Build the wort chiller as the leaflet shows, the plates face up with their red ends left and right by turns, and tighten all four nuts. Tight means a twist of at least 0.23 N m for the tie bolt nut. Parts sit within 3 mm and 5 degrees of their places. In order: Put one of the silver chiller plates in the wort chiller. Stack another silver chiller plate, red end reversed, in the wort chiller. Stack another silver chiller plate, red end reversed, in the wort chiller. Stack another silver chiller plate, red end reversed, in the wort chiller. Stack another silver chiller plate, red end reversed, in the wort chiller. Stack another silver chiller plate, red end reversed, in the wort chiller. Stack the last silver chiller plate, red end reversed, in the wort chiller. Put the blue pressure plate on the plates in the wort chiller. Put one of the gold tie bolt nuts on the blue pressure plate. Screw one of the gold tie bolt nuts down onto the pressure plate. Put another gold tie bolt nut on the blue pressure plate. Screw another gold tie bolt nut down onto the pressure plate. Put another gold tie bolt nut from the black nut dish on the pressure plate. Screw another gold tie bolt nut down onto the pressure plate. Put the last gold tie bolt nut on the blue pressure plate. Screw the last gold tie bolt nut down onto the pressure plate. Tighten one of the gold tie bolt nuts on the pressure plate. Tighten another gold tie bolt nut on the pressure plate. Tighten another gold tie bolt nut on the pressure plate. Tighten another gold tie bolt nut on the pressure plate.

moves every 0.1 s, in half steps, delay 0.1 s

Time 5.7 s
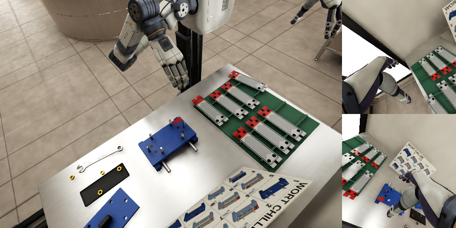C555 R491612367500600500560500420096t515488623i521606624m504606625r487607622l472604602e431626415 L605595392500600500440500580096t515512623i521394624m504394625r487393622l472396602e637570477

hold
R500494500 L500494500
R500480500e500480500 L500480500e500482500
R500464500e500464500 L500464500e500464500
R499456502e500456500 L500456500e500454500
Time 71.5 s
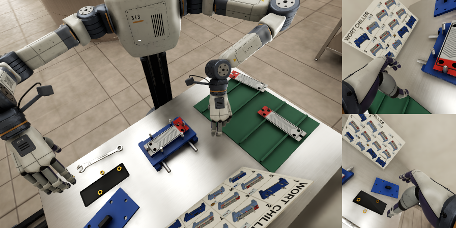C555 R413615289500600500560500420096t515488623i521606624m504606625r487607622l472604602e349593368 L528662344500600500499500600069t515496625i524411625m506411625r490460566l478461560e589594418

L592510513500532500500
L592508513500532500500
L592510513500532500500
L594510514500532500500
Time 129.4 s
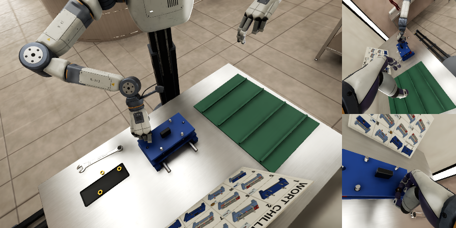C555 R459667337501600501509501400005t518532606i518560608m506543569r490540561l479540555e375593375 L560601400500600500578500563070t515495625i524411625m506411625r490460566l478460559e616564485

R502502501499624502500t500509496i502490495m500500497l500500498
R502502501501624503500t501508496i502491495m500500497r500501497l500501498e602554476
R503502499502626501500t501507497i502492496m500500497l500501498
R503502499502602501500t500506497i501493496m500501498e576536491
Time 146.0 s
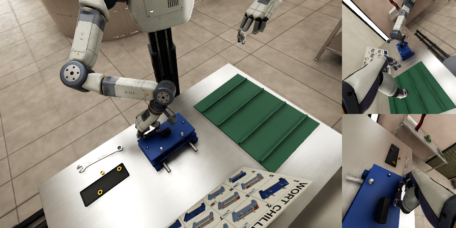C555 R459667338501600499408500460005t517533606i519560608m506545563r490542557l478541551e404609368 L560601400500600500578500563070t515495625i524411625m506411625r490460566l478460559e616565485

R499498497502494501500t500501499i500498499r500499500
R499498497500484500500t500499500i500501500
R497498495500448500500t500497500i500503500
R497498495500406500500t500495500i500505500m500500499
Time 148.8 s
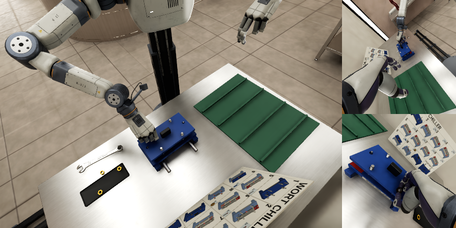C555 R459668337499600501565501424005t517532606i518561608m506544573r490540565l478539559e371585376 L560601400500600500578500563070t515495625i524411625m506411625r490460566l478460559e616565485

R500498500498622499500t501512494i502487493m500500497r500500497l501501497e561558475
R500498500498624499500t501511495i501488494m500500497r500500497
R501498498500626500500t501510496i501490495m500500497l500500498e595554466
R500498500499626502500t501508496i502491495m500500497r500501497l500500498
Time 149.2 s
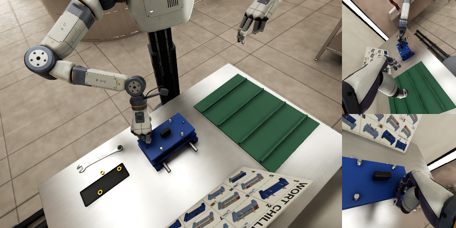C555 R459668337501600500491500400004t518533606i518559608m506544569r490540561l479540555e381596373 L560601400500600500578500563070t515495625i524411625m506411625r490460566l478460559e616564485

R501498498501628503500t500507497i501493496m500500497l500500498
R501498498501626503500t500506497i501494496m500500497r500501497l500501498e597548487
R501498498501590503500t500505498i501495497m500500497l500501498
R501498498501542503500t501504498m500501498r500501498
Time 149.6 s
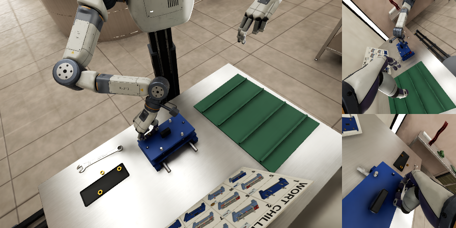C555 R459668338501600500417501444004t517533606i518559608m506544565r490541558l479540553e400608369 L560601400500600500578500563070t515495625i524411625m506411625r490460566l478460559e616564485

Ri501495497l500501499
Rm500501499r499501499
R499498497500500500500r499501499
hold
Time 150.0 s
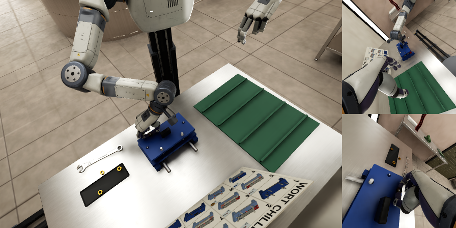C555 R459667338500600500408500460005t517532606i518560608m506545563r490542556l478542551e404609369 L560601400500600500578500563070t515495625i524411625m506411625r490460566l478460559e616564485

hold
R499498497502494501500t500502499i500497498
R497498497502480501500t500501500i500499500
R497498495500442500500t500498500i500502500e459468495
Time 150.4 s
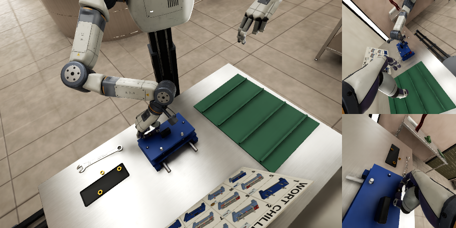C555 R459667338500600500409500458006t517532607i518560608m506545563r489543556l478542551e404609369 L560601400500600500578500563070t515495625i524411625m506411625r490460566l478460559e616564485

R497498495500402500500t500496500i500504500
R497498497502380501500t500495499i500507499m500500501r500499501l500500501
R496500499502372501500t499495500i499505500m500499505r500498504l500498504e403442519
R498500499500374500500i499502500m500499506r500499504l500499503
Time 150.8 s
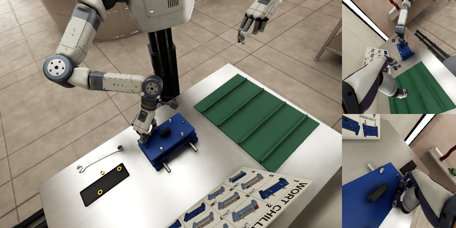C555 R459667337500600500455500411013t518527606i518566608m506545563r490542557l478542551e392602369 L560601400500600500578500563070t515495625i524411625m506411625r490460566l478460559e616564485

R500500500500374500500t500498500m500500506r500499507l501498505
R502500501500374500500t500501500m500500506l501500503e420440533
R502500501501378498500t500502500m500500505r500499505l500501503
R500498500501398498500r500500502l500500502
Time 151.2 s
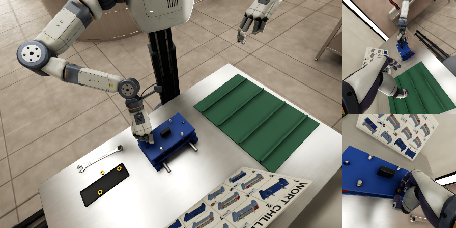C555 R459668337499600500539501408015t517525607i517566608m506544572r490540564l478540557e375591375 L560601400500600500578500563070t515495625i524411625m506411625r490460566l478460559e616565485

R500498500501420498500m500500502r500500501
R501498498501432498500r500500501e502450488
R503498499501438498500l501500501
R501496496499460497500
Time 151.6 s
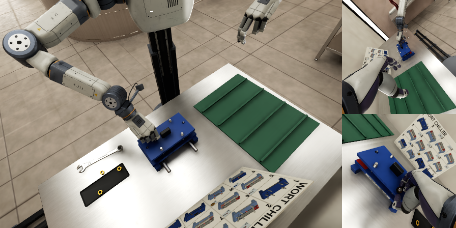C555 R459667337499600501582501443014t517527607i517567608m506544574r490540566l478540558e371581376 L560601400500600500578500563070t515495625i524411625m506411625r490460566l478460559e616564485

R501498496499484497500l501500501
R500500500l500499501
hold
hold
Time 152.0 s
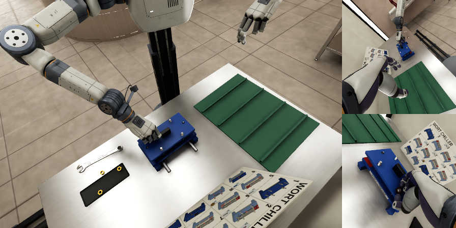C555 R459667336500600500588500453014t517527607i517567608m506544574r490540566l479539560e372576374 L560601400500600500578500563070t515495625i524411625m506411625r490460566l478460559e616564485

hold
Rt501505500i501495500
R500502500500502500500
R498502499500506500500i501494500
R499502502500514500500
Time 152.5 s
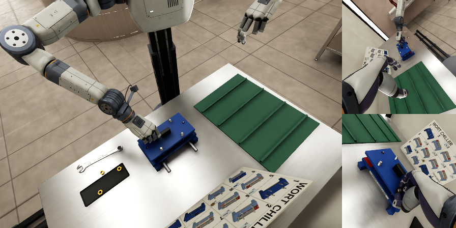C555 R459667336500600500588500452008t518531607i518562608m506544574r490540566l478539560e372577374 L560601400500600500578500563070t515495625i524411625m506411625r490460566l478460559e616564485

R499500502502538501500t500500498i500497498l501500499
R497502501502562501500t501507495i502491494m500500497r500500497l501501498
R498500499500576500500t502513493i503486491l501500497
R498498499497594501500t501511495i502487493m500500497r500500497l501500497
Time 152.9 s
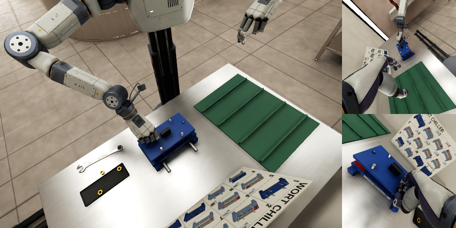C555 R459668337500600502570501428005t518533605i519560607m506544573r490540565l479539558e371583376 L560602400500600500578500563070t515495625i524411625m506411625r490460566l478460559e616564485

R500498500497612501500t501511496i501487494m500500497r500500497e540558486
R500498500498624499500t501510496i501488494m500500497r500500497l501500498
R500498500498624499500t500509497i502489495m500500497r500500497l500500498e580554467
R500498500500624500500t500507496i501491495m500500497r500500497l500500498
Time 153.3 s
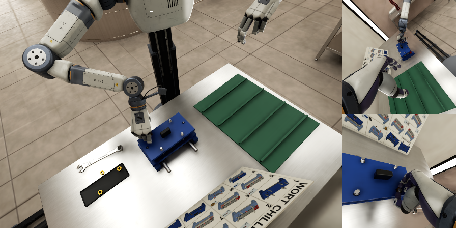C555 R459668337501600501499501400004t518533606i519559608m507544569r490540561l479539555e377594375 L560601400500600500578500563070t515495625i524411625m506411625r490460566l478460559e616564485

R500500500499624502500t500506497i500493496m500500497r500501497l500500498
R500500500501626503500t500504498i501494497m500500497r500501497l500501498e601554480
R500500500501622503500t500503498i501495497m500500497
R500500500501586503500m500501498r500501498l500501499e564524491
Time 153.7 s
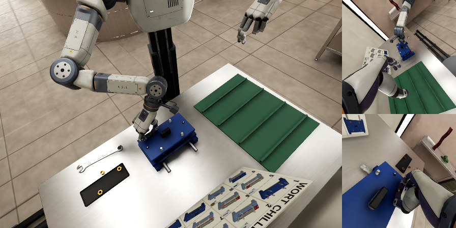C555 R459668337501600500423501436005t518532606i518559608m507544565r490540558l478540553e396606370 L560601400500600500578500563070t515495625i524411625m506411625r490460566l478460559e616564485

R498500499501540503500t501502498i501496497l500501499
Rr500502499l500501499
hold
R499498497t500502499
